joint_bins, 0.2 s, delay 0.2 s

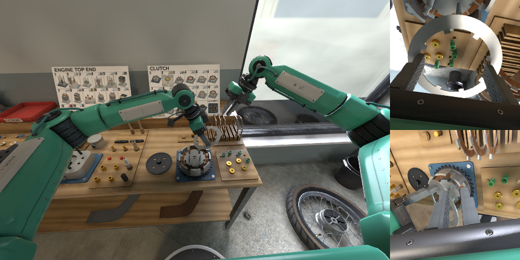R joints 91 46 -75 93 -71 84 50, 624 -181 225, 1 46 -89, -2 -89 -46, 17. L joints 88 19 -81 98 94 -73 -12, 550 -83 156, 0 -44 -90, 100 -1 0, 84. Torso joints 554. Base. Camera 141 -7 546, 75 -5 -65, -7 -100 0

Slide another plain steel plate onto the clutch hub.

135 107 115 105 112 141 125 39 137 123 114 130 129 112 136 224 126 128 128 128
